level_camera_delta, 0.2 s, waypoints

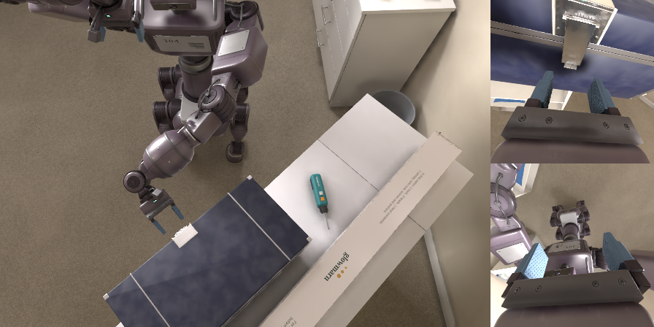R -326 751 714, 0 100 0, -100 0 2, 94. L -228 1142 301, 62 34 -70, -75 -2 -67, 60. Camera 1306, 0 91 41, 100 0 0

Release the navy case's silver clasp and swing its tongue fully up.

R500500500 L507501494
